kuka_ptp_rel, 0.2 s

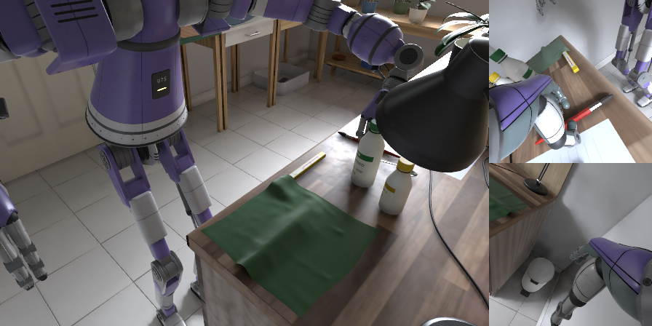R joints -46 56 68 135 71 -64 15, 299 -414 307, 0 0 -100, 100 0 0, 96, tips 15 -12 123, 23 106 124, 6 106 125, -10 40 66. L joints 81 68 -79 72 123 -75 -97, 431 381 193, -1 0 -100, 0 100 0, 14, tips 17 -27 107, 17 -68 108, 6 -43 74, -10 -40 66. Torso joints 490. Base. Camera 730 -407 675, -56 58 -59, 71 70 0

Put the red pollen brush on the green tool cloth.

L: PTP_REL {A1 -0.54, A2 -0.33, A3 -0.01, A4 -0.46, A5 0.03, A6 0.38, A7 -0.46}
